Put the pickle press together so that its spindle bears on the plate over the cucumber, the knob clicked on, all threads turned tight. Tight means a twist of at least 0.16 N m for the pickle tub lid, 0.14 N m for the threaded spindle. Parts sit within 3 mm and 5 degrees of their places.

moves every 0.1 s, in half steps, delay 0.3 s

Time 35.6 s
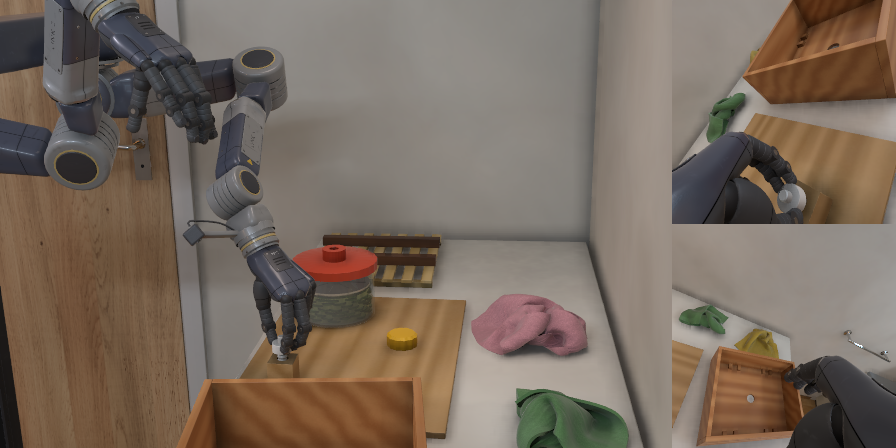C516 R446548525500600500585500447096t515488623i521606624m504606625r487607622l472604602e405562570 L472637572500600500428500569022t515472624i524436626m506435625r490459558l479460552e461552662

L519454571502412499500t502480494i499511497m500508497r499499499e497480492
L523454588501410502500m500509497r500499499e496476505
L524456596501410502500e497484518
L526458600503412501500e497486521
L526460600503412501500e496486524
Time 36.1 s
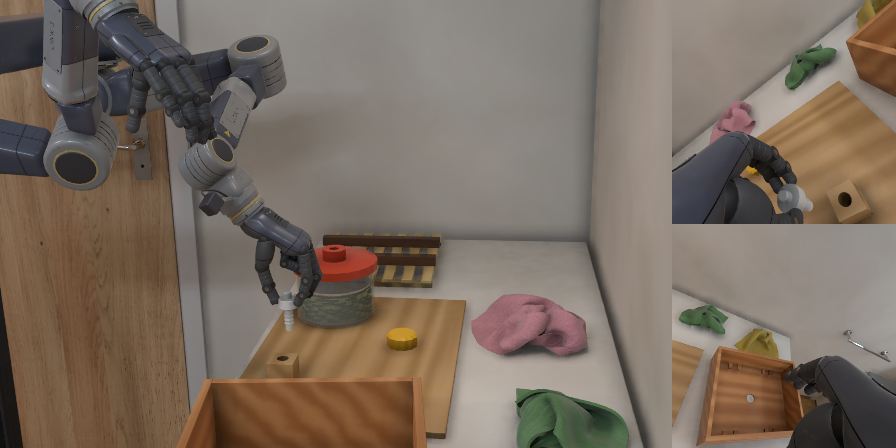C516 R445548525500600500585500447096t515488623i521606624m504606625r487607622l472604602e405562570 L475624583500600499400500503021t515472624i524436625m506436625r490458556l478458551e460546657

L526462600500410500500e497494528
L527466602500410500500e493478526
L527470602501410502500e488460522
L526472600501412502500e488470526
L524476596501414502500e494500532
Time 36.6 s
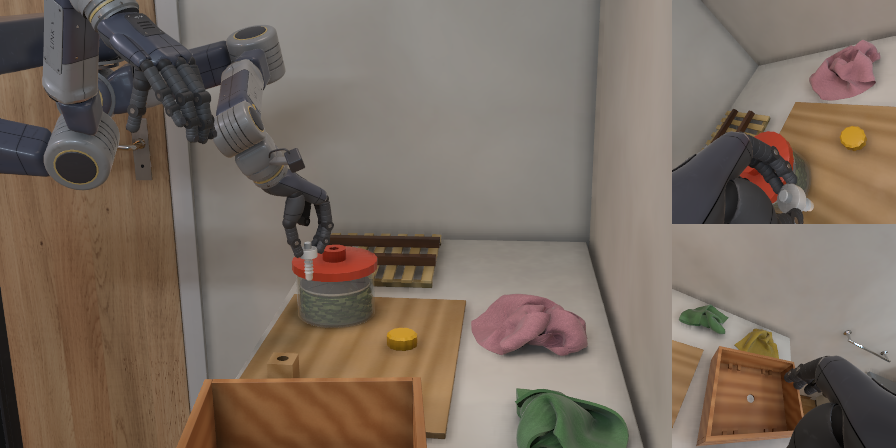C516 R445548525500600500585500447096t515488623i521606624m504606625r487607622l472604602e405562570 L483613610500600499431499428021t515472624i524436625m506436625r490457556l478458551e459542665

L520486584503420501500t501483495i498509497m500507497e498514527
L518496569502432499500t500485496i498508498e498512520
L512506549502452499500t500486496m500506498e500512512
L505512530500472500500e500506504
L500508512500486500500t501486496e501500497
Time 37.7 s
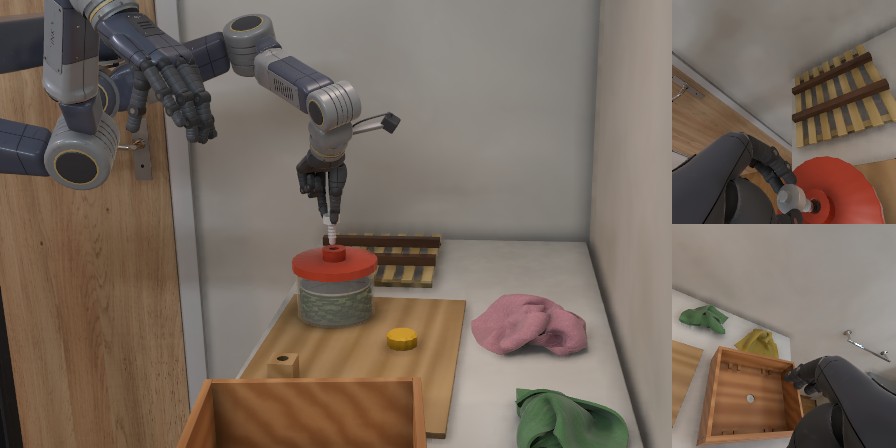C516 R446548525500600500585500447096t515488623i521606624m504606625r487607622l472604602e405562570 L492609641500600500523500403022t514473624i524436626m506435625r490457556l478458551e456538676

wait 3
L500502500
L501506502
L501510502
L498512501e502498489
L497514499e501492487
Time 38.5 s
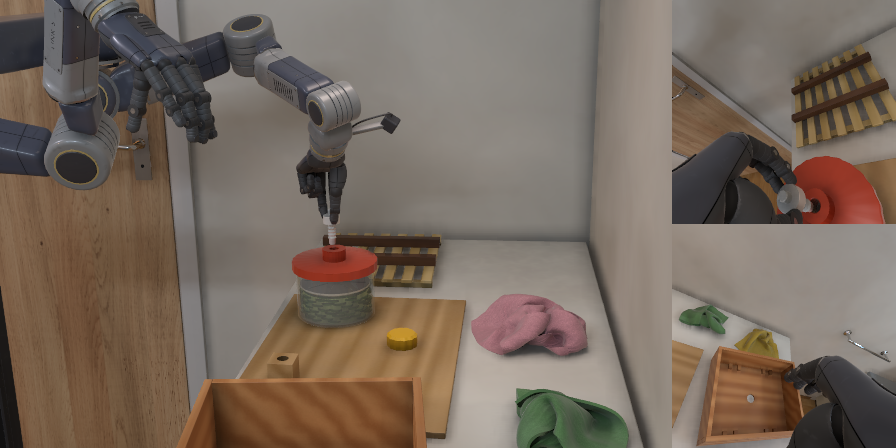C516 R446548525500600500585500447096t515488623i521606624m504606625r487607622l472604602e405562570 L492610641500600500522500403022t514473624i524436626m506435625r490457556l478458551e457539675

L497514499e501494487
L497514499e501496490
L497510499e501496490
L497508499e501494490
L497506499e501494490
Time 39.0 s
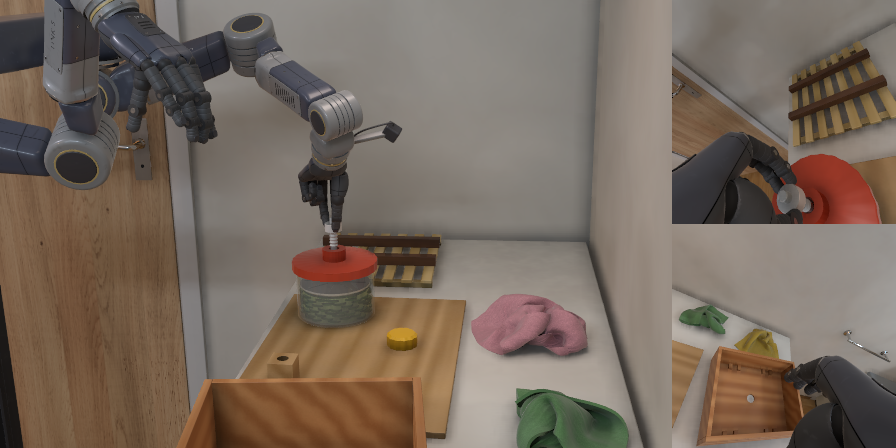C516 R446548525500600500585500447096t515488623i521606624m504606625r487607622l472604602e405562570 L492614641500600500522500403022t514473624i524436626m506435625r490457556l478458551e457538674

Lt502485496m500507497
Lt502483495i499509497m500508497
Lt502481494i498511496m500509496
Lt502480494
L497502499500504500500
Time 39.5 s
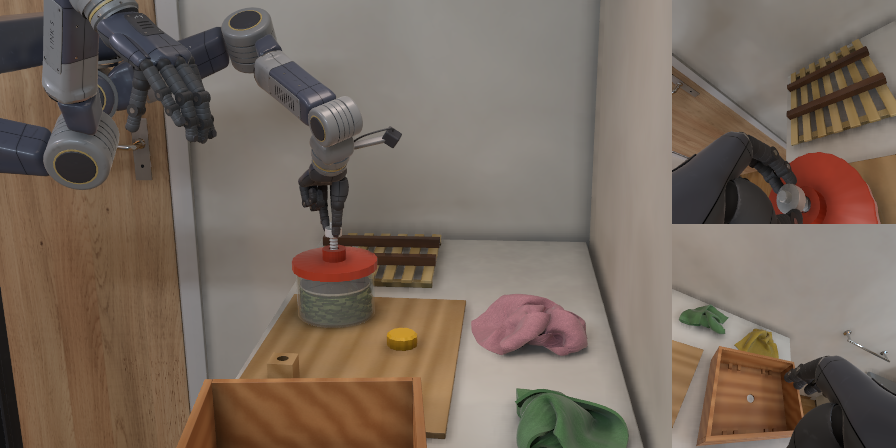C516 R445548525500600500585500447096t515488623i521606624m504606625r487607622l472604602e405562570 L492615641500600500522500403022t514473624i524436626m506435625r490457556l478458551e457536672

L496502498500522500500m500509497e500512512
L496502498500546500500e499524529
L497504499498574501500e493530549
L497504499498596501500e485530566
L496504498500606500500e477526576
L496504498499608498500e468518580
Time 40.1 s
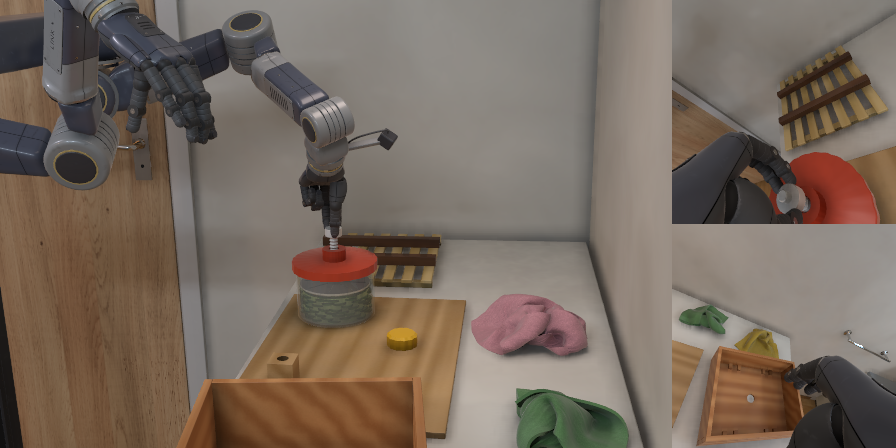C516 R445548525500600500585500447096t515488623i521606624m504606625r487607622l472604602e405562570 L492616641500600500506500400021t515472624i524436625m506436625r490457556l478458551e456538675

L496504498499608498500
L496502498500610500500
L496504498500610500500e436492581
L496504498500606500500
L496502498499596498500e435494563
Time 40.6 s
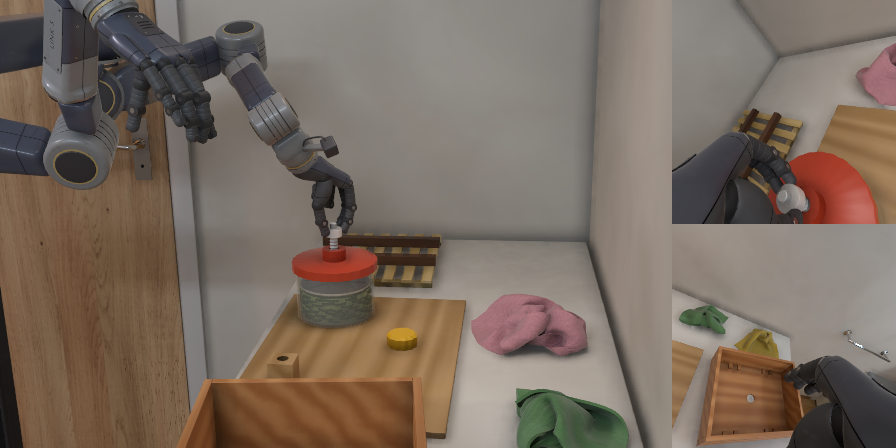C516 R445548526500600500585500447096t515488623i521606624m504606625r487607622l472604602e405562570 L492616641500600500423500437021t515473624i524436625m506436625r490457556l478458551e449542696

L494504499499588498500
L494504499500580500500
L496504500500570500500
L496502500498562501500
L497502499498560501500
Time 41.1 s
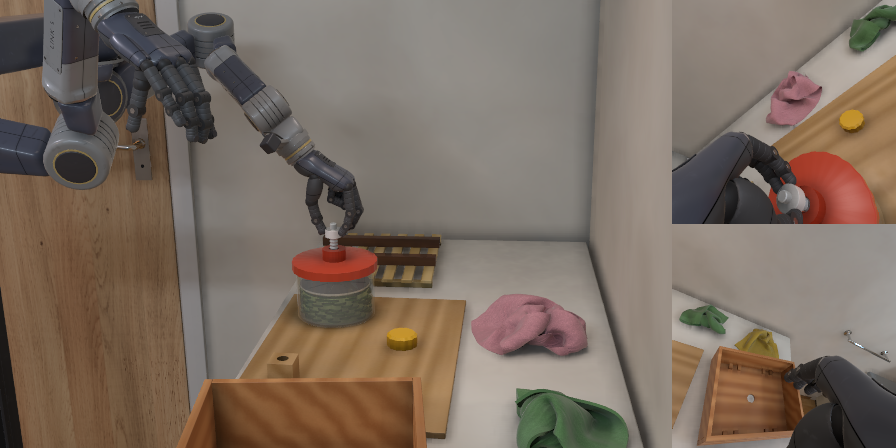C516 R445548526500600500585500447096t515488623i521606624m504606625r487607622l472604602e405563570 L492616641500600500403500524021t515473624i523437625m506436625r490457556l478458551e432539714

L497504499499562498500e497550514
L497502499499564498500
L497502499500566500500
L497504499500574500500e524570489
L497504499500590500500t500479493i499510497m500508497
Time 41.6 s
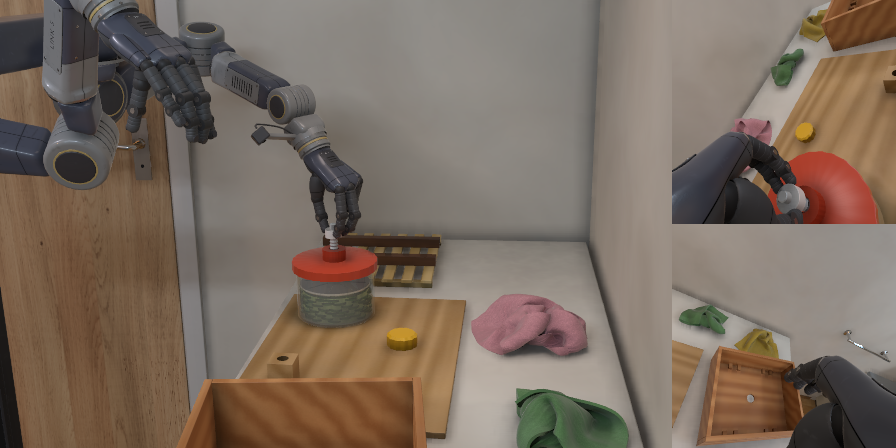C516 R445548525500600500585500447096t515488623i521606624m504606625r487607622l472604602e405562570 L492616641500600500433499574021t515473624i523437625m506436625r490457556l478458551e427545719

L497504499500604500500e560546450
L497504499498608501500
L497504499500608500500e574508422
L497504499500608500500
L497502499500600500500
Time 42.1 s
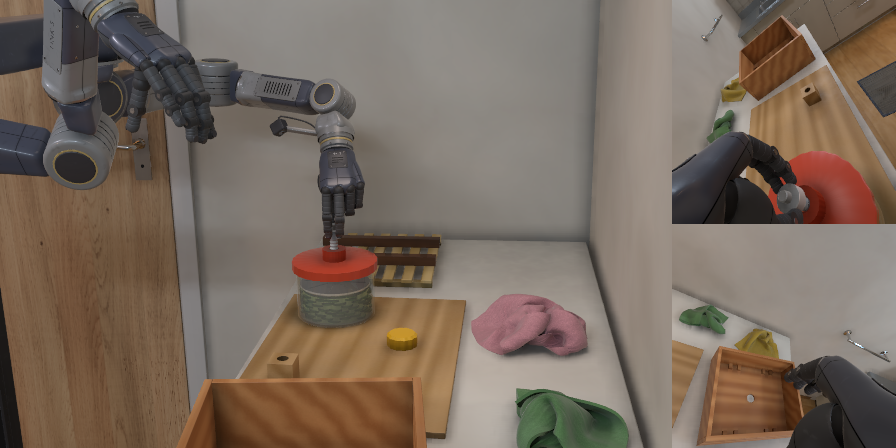C516 R445548525500600500585500447096t515488623i521606624m504606625r487607622l472604602e405562570 L492616641500600501503499600021t515472624i524437625m506436625r490457556l478458551e435561714

L497502499500582500500e549492424
L497502499501556502500
L497502499501526502500
L497502499500508500500
hold
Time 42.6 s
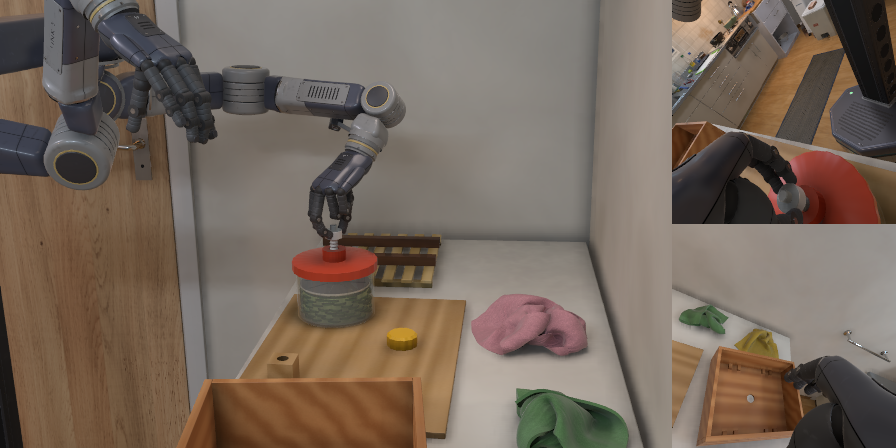C516 R446548525500600500585500447096t515488623i521606624m504606625r487607622l472604602e405562570 L492617641500600500581500559021t515472624i524436625m506436625r490457556l478458551e451561694

hold
hold
Le503516493
Le500526496
Lt500485496i498508498m500507498e498524497
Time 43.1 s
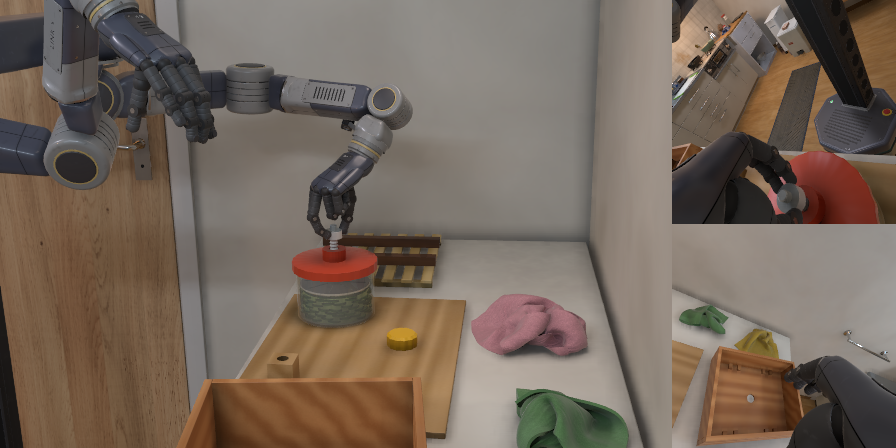C516 R445548526500600500585500447096t515488623i521606624m504606625r487607622l472604602e405562570 L492617641500600500587500549021t515472624i524436625m506436625r490457556l478458551e453560691

L497500499502492499500t500495499i499503499m500502499
L497500499502484499500t500501500i500499500m500499500
L497500499500474500500t500502500i500498500m500498500e490502518
L499498498500460500500t500503500i500497500m500497500
L499498498500432500500t501504500i500496500m500496500
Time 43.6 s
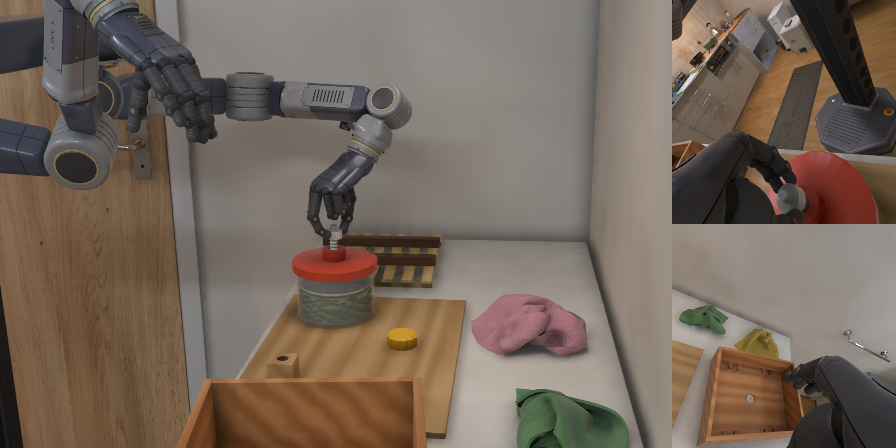C516 R446548525500600500585500447096t515488623i521606624m504606625r487607622l472604602e405562570 L492617641500600500585500553023t514473624i524436625m506435625r490457556l478458551e453564691

L497498499499408498500t501506500i500492500m500494500r500500503l500501504
L495496503499396498500m500495500r500501504l500501503
L494496502499394498500i499496500r500502507l501502505e429512574
L494496499500394500500m501498500r500501504l500500503
L496496498500396500500r500499503l500500503e441482552
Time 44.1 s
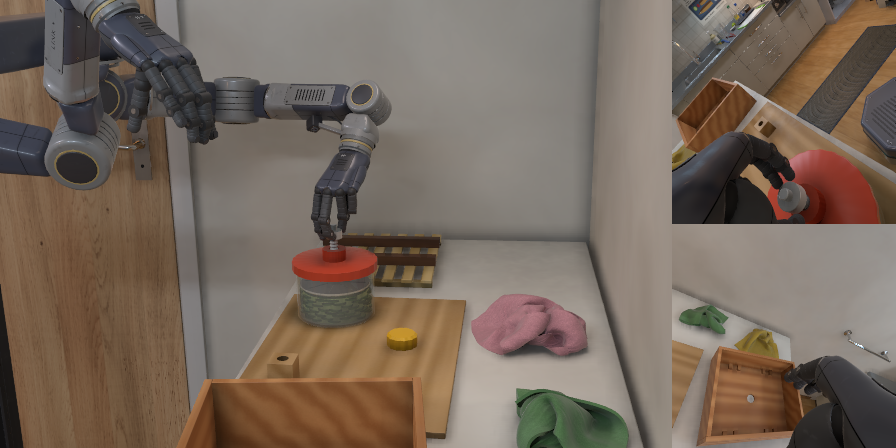C516 R446548525500600500585500447096t515488623i521606624m504606625r487607622l472604602e405562570 L492617641500600501541499591036t515479624i524428625m506429625r490458558l478459553e445568703

L498498497499406498500r500500502l500500503
L496498498497418499500r500500502l500500502e470458527
L497498499497424499500l501500501
Re500500500 L497498499500426500500r500501501l501500501e499466503
L496498498500426500500r500501501
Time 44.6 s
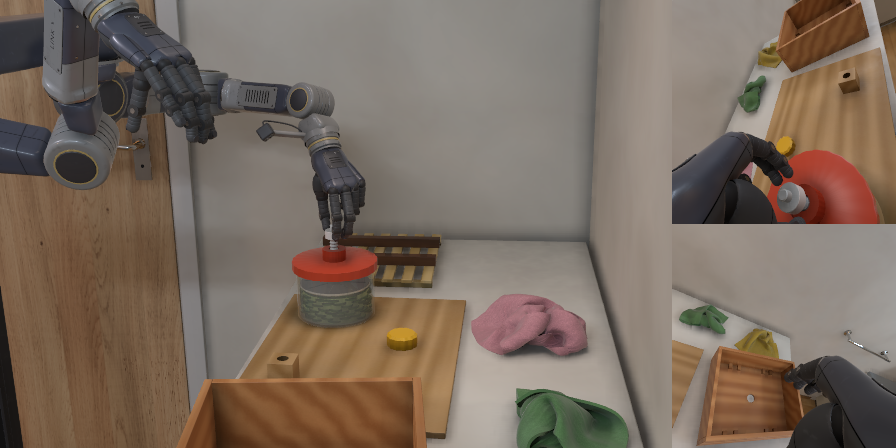C516 R445548525500600500585500447096t515488623i521606624m504606625r487607622l472604602e405562570 L492617641500600501451499587040t515481624i523426625m507426625r490459564l478460558e428566719

L498498497500424500500r500501501l500501501
L499498498500420500500
L499498498500416500500
L499498498499406498500e564510447
L499498498500398500500
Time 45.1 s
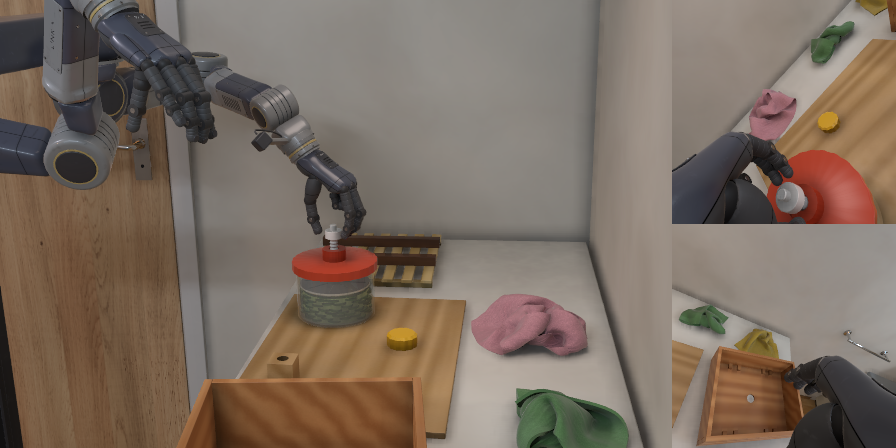C516 R445548525500600500585500447096t515488623i521606624m504606625r487607622l472604602e405562570 L491617641499600500406499535040t515481624i523426625m507426625r490460566l479461560e428557720

L500498500502394499500e581512411
L497500499503392501500e572512409
L497500499501392502500e565484404
Re500498500 L494500499501392502500e552448407
L496498500501394502500e542434409
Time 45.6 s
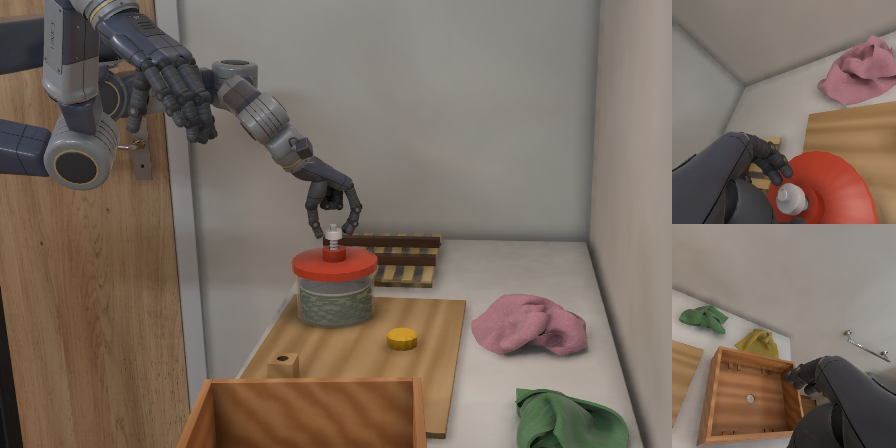C516 R446548525500600500585500447096t515488623i521606624m504606625r487607622l472604602e405563570 L492617641501600499415500448040t515481624i523426625m507426625r490460566l478461560e444560705

L497494499501396502500e528434418
L499496498500410500500e519446429
L499496498500430500500e509456447
L497496499500458500500
hold
